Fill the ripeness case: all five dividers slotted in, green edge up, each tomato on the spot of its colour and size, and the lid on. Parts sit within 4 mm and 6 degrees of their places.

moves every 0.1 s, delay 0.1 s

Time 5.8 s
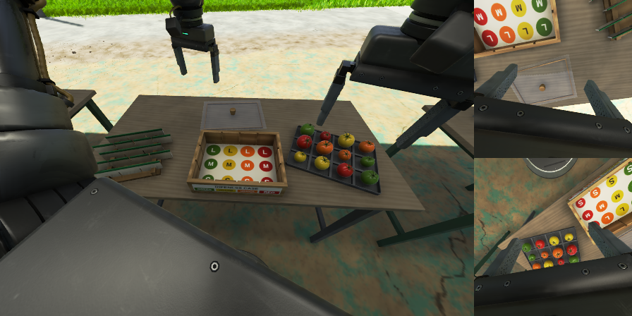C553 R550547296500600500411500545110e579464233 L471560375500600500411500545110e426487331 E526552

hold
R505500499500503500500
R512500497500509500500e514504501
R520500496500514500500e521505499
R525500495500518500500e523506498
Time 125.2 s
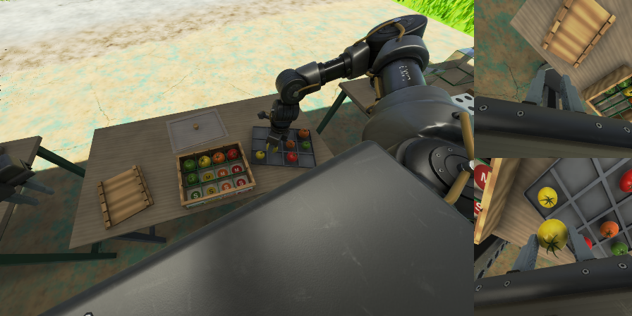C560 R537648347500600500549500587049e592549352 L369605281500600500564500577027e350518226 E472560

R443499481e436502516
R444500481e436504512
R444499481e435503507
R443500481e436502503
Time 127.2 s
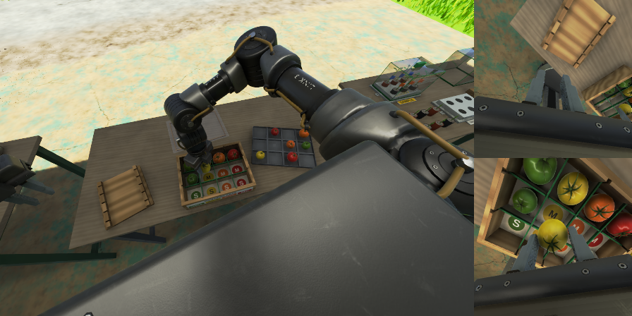C560 R465650325500600500549500587049e513554350 L370606281500600500564500577027e351518226 E472559

hold
hold
hold
R500508500
R500518500
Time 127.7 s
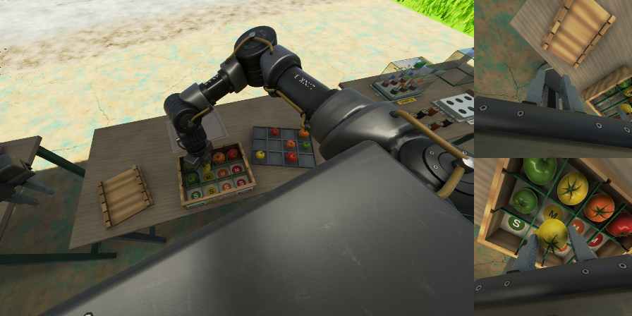C560 R465650325500600500549500587049e513554350 L370606281500600500564500577027e351518226 E472559

R501528499e497518497
R500533500e497522496
R500533500e496522495
R500530500
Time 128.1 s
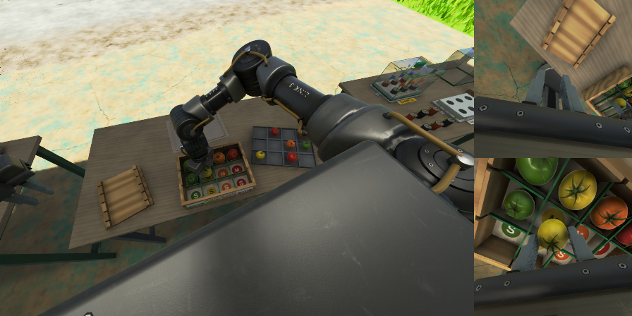C560 R465663324500600500549500587049e512563349 L370606281500600500564500577027e351518226 E472559

R500524500
R501518500500500500504
R500509500
hold
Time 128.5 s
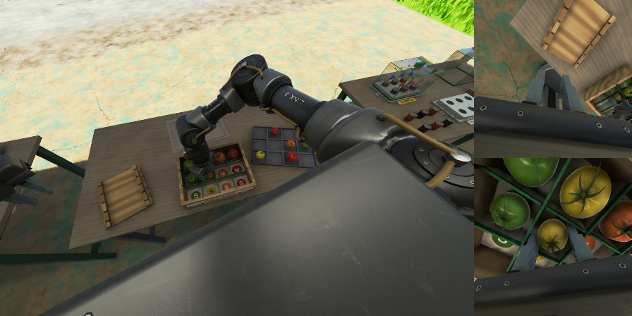C560 R465670325501600500549500587051e511568347 L370606281500600500564500577027e351518226 E472559

hold
hold
hold
R501493500
R501484500
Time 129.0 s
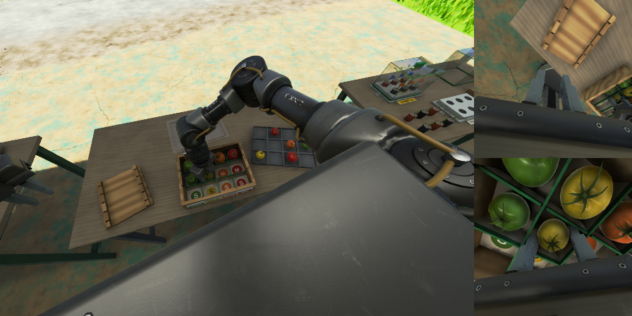C560 R465670325500600500549500587053e511568347 L370606281500600500564500577027e351518226 E472559

R500473500
R501466500500501500500
R511460505500507500500
R523459512500513500515
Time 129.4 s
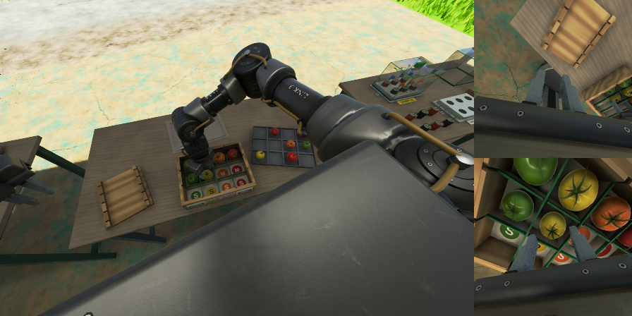C560 R466659325500600500550500586053e512562349 L370606281500600500564500577027e351518226 E472559

R537470519500517500500
R548484524500518500500
R554495527499519500500e556492517
R555498528499518500500
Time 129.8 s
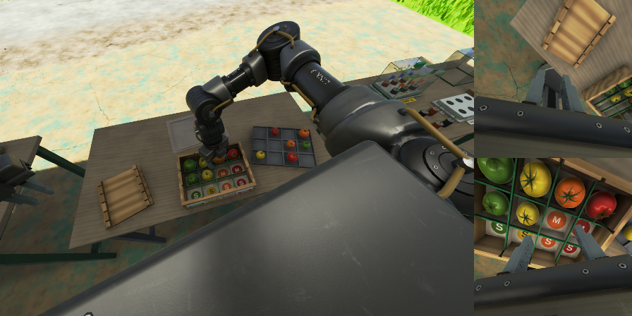C560 R484648334500600500571500570068e533552357 L370606281500600500564500577027e351518226 E472559

R554500527500518500500
R553500526500518499500
R554500527500518499500
R554500527500518500500
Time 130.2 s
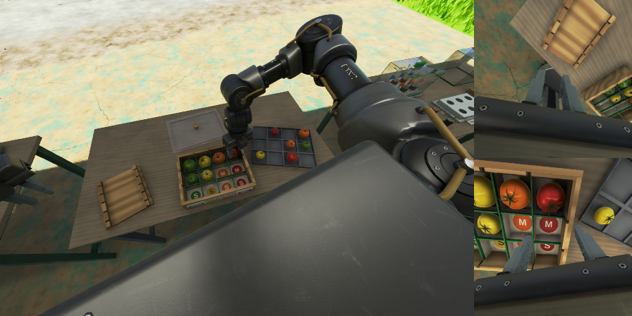C560 R503648343500600500585500552068e552552360 L370605281500600500564500577027e351518226 E472559

R554500527500518500500
R554500528500519500500e555495491
R553500528500518500500
R553500527500518500500
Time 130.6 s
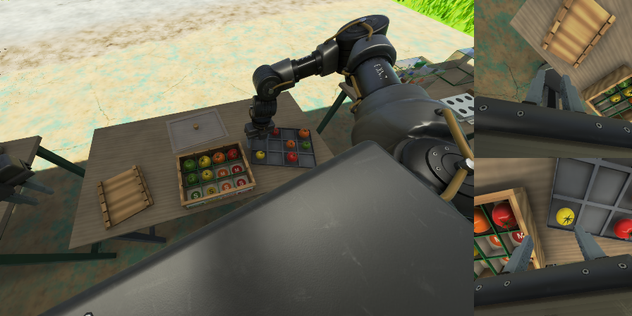C560 R525648354500600500596500529068e576551357 L370605281500600500564500577027e351518226 E472559

R553500526500518499500
R554500527500518499500
R554500528501518500500
R554500527501518500500
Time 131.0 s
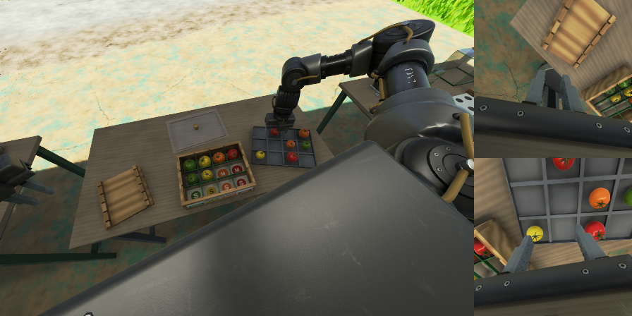C560 R549648366500600500600500501068e600550348 L370606281500600500564500577027e351518226 E472559

R554500527500519500500e531497482
R553500527500518500500
R553500528500519499500
R553501526500518499500
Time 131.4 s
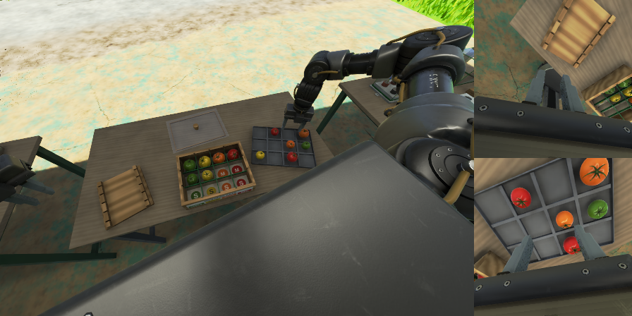C560 R571649377500600500597500475068e611550341 L370606281500600500564500577027e351518226 E472559

R551502526501517499500
R548504524501516500500
R536504518500513500500
R524504512500508500500
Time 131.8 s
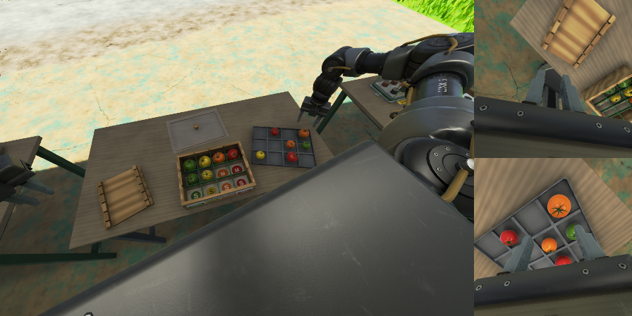C560 R590650386499600500589500454068e614552338 L370606281500600500564500577027e351518226 E472559

R511502507501504499500
hold
hold
hold
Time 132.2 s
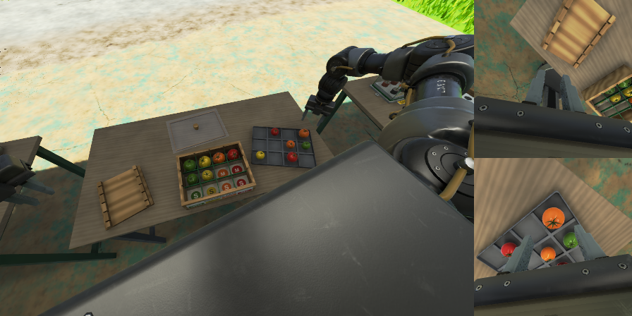C560 R593650388500600500587500451068e615552338 L370606281500600500564500577027e351518226 E472559

hold
R500508500
R500517499
R500527498
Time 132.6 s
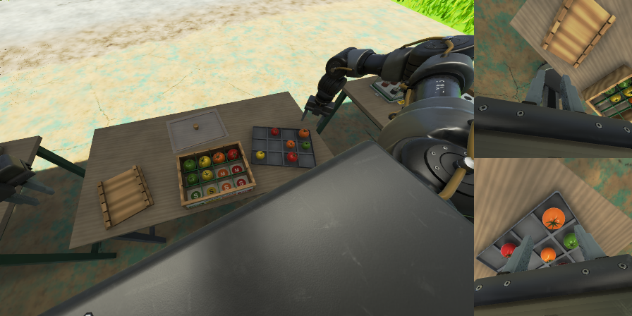C560 R593652388500600501587500451068e614553338 L370606281500600500564500577027e351518226 E472559

R500532499e490511508
R500534500e488513508
R500532500
R500527500
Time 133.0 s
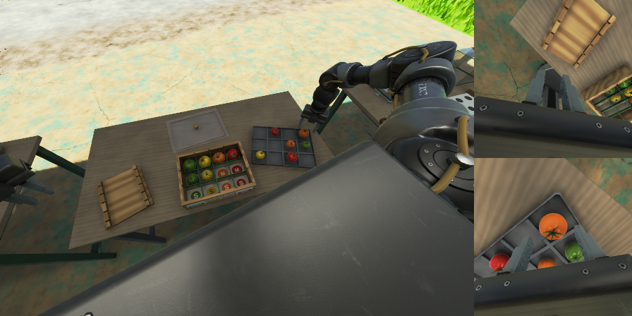C560 R593665387500600500587500451068e610557341 L370606281500600500564500577027e351518226 E472560

R500521499500500501500
R500511500
R500504500500500500500
hold
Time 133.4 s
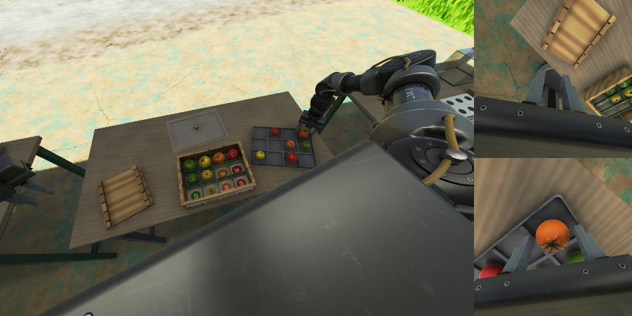C560 R593673387500600500587500451068e607562342 L370606281500600500564500577027e351518226 E472559

R500499499500500500479
hold
hold
hold
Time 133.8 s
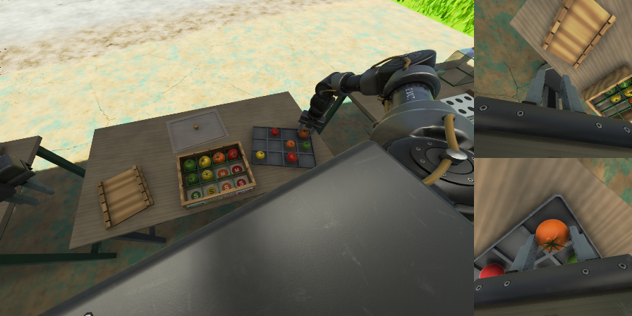C560 R593672387500600500587500451051e608562342 L370606281500600500564500577027e351518226 E472559

hold
hold
R500499500500500500497
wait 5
R500495500
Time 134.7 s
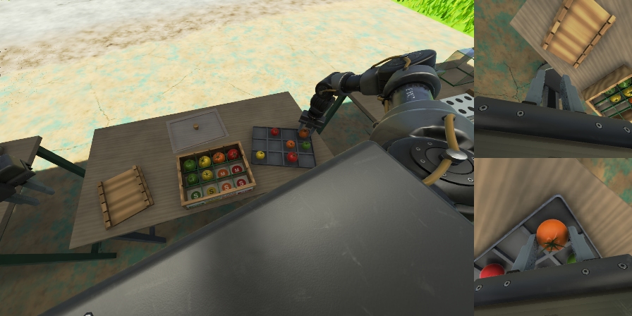C560 R593672387500600500587500451049e608562342 L370606281500600500564500577027e351518226 E472559

R500488500
R500479500
R499471499
R494460497
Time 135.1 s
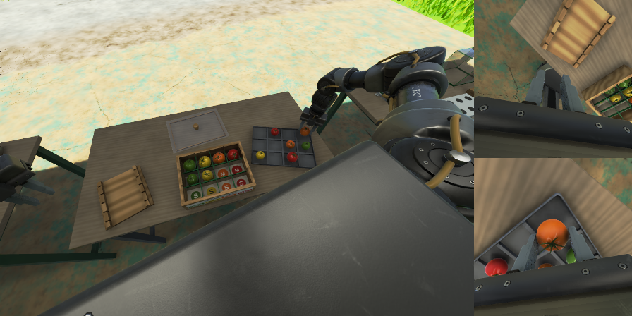C560 R593665387500600500587500451049e610558341 L370606281500600500564500577027e351518226 E472559

R487453493
R475457486
R462468479
R451482474
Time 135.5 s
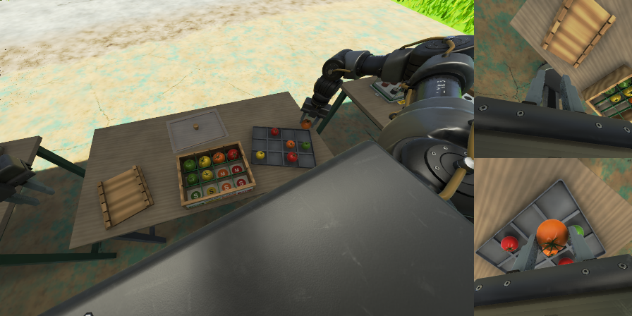C560 R586650384500600500587501451049e614552338 L370606281500600500564500577027e351518226 E472559

R448494472
R448500471
R447500472
R447500472e473500519
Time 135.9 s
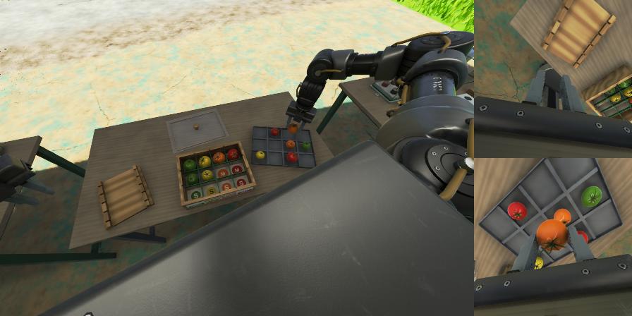C560 R563647371500600500587500451049e609552342 L370606281500600500564500577027e351518226 E472559

R447500471e468499521
R447500471
R447499471
R448500472
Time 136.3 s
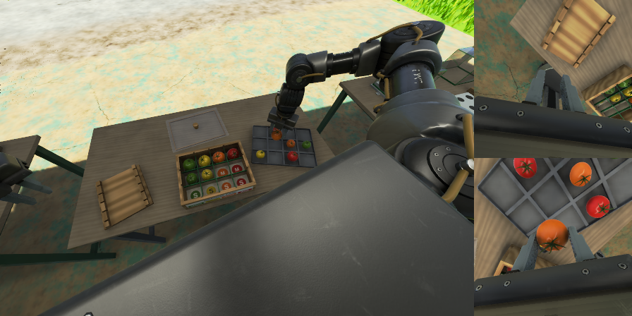C560 R541645360500600500587500451049e595551351 L370604281500600500564500577027e351517225 E472560

R448500471
R448500471e445501517
R447500471
R446499471e436496512
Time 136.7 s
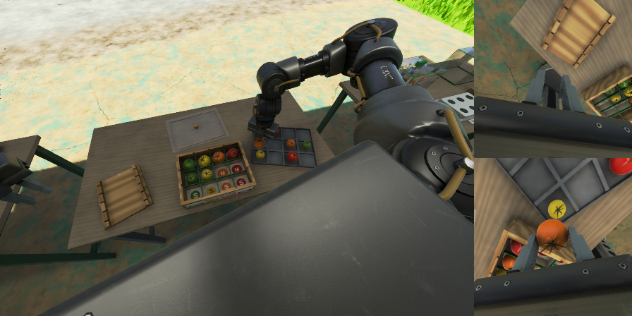C560 R522646350500600500587500451049e580552356 L370604281500600500564500577027e351517225 E472559

R447500471e434494508
R448500472e435495503
R448501472
R451503473
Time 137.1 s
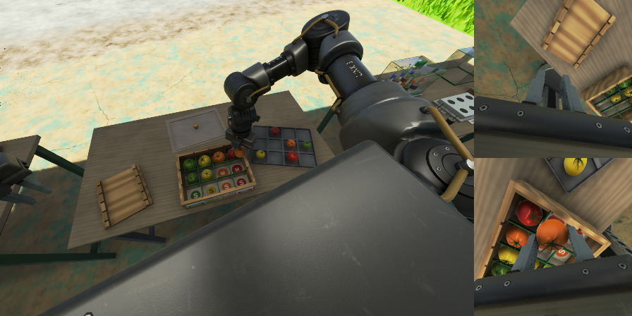C560 R501646339500600500587500451049e554550360 L370604281500600500564500577027e351517225 E472559

R455504476500500500500
R465505481
R477505487
R489502494
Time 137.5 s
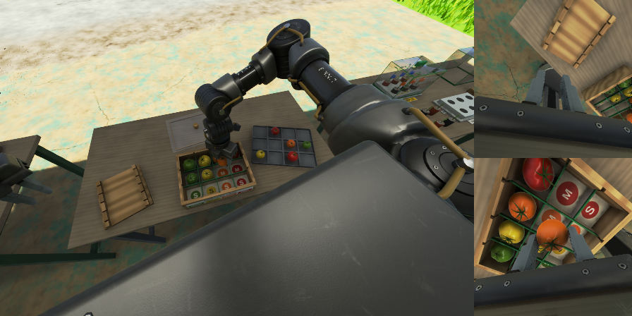C560 R485648330501600500587500451049e533553357 L370604281500600500564500577027e351517226 E472559

hold
hold
hold
R500500500
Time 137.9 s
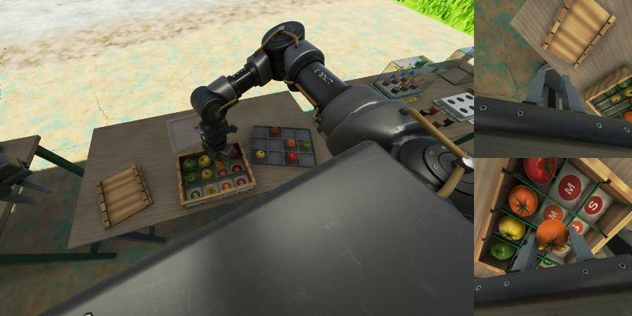C560 R482648329500600500587500451049e530554356 L370604281500600500564500577027e351517225 E472559

hold
hold
R500500500
hold
hold
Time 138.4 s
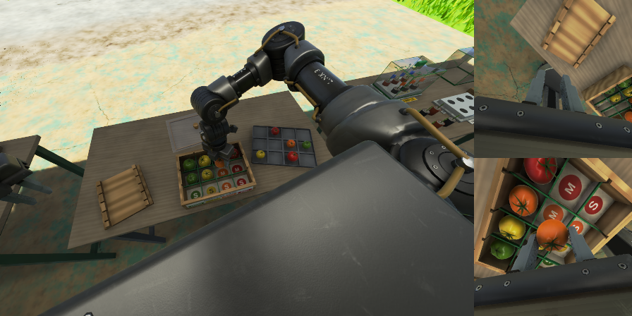C560 R482648330500600500587500451049e530554357 L370604281500600500564500577027e351517225 E472559

hold
R500509499
R501518500
R501528500
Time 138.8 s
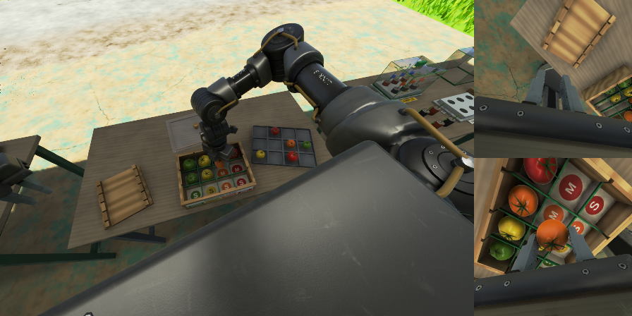C560 R483652329500600500587500451049e530557356 L370604281500600500564500577027e351517226 E472559

R500532501
R501533499e497522496
R500531499
R500524500
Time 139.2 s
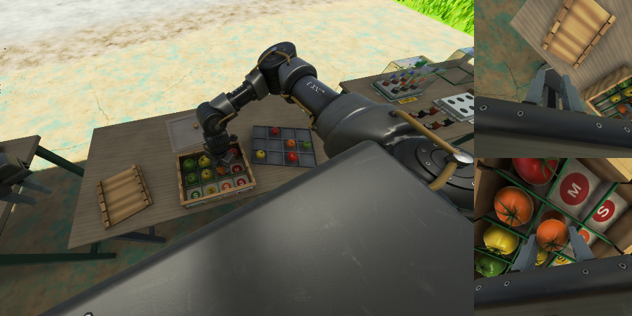C560 R482663329500600500587500451049e529564355 L370604281500600500564500577027e351517225 E472559

R500517500500500500504
R501509500
hold
hold
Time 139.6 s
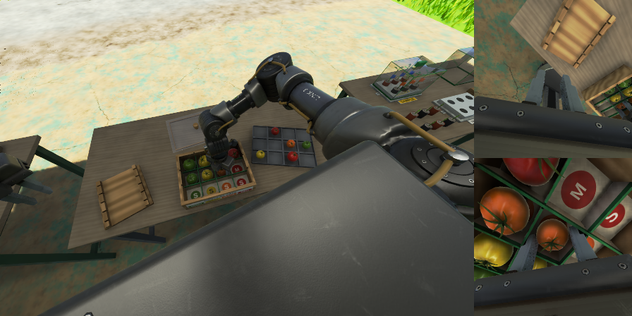C560 R483670329500600500587500451053e529569354 L370604281500600500564500577027e351517225 E472559

hold
hold
R500492500
R500484500
R499473500
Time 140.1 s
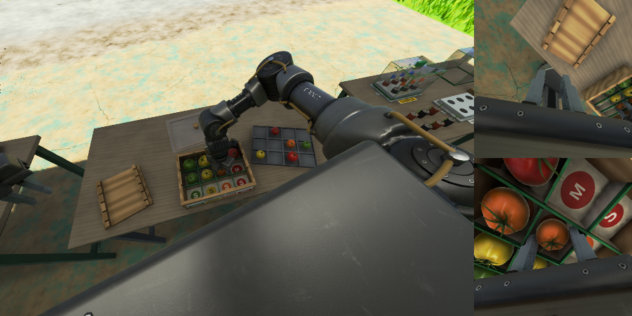C560 R483668329500600500587500451053e529569354 L370604281500600500564500577027e351517225 E472559

R502465500
R511460502
R523460506500500500516e523467509
R538471509
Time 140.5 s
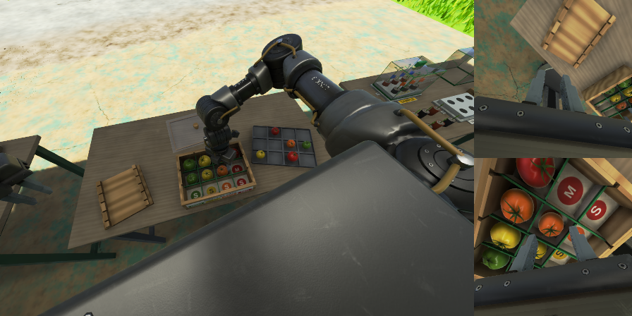C560 R485654330500600500587500451053e532560356 L370604281500600500564500577027e351517226 E472559

R550483512
R556494513
R556498513
R555501513
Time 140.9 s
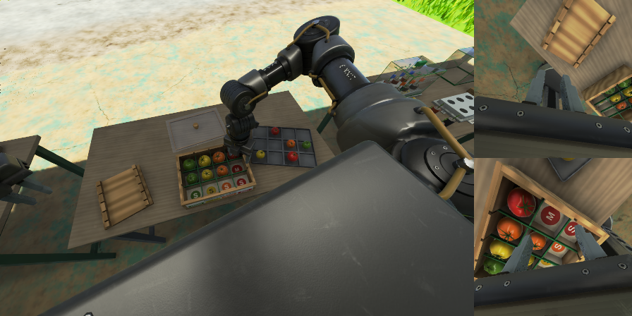C560 R505647335500600500587500451069e550552360 L370604281500600500564500577027e351517225 E472559

R555500513e561496494
R557500513e562495489
R556500513e563496485
R557501513e564498480
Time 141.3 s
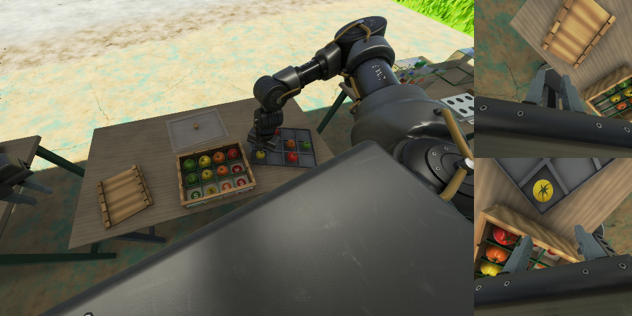C560 R528648340500600500587500451069e576551357 L370605281500600500564500577027e351517226 E472559

R556500513
R557501513
R556501513
R553502513
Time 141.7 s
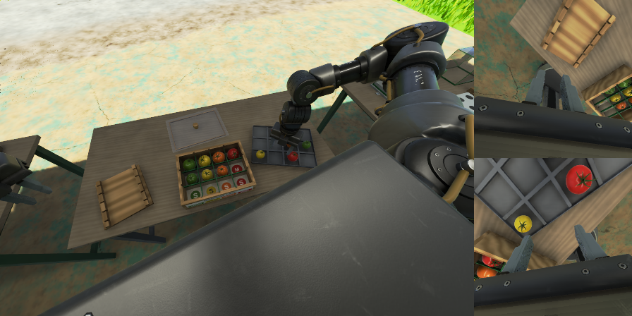C560 R553647345500600500587500451069e607551344 L370604281500600500564500577027e351517225 E472559

R548503512
R537504509
R525504506
R511503503
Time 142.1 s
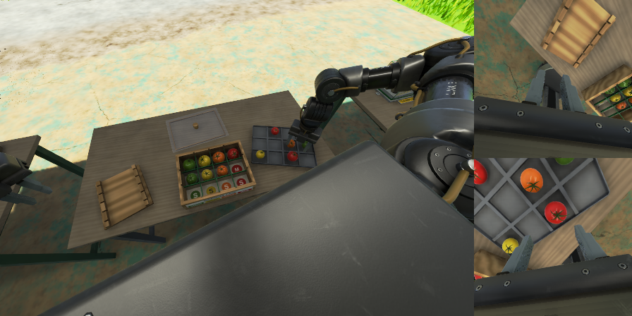C560 R568649349500600500587500451069e620551333 L369604281500600500564500577027e351517225 E472559

R503501501
hold
hold
hold
